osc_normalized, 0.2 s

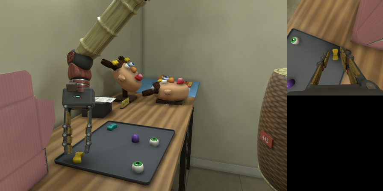R 751 -7 46, -6 46 -88, 99 12 0, 40. Camera 533 557 360, 4 -97 -26, -100 -4 0

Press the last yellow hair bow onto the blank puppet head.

[0.002, 0.001, -0.055, 0.000, 0.000, 0.000, 0.39]
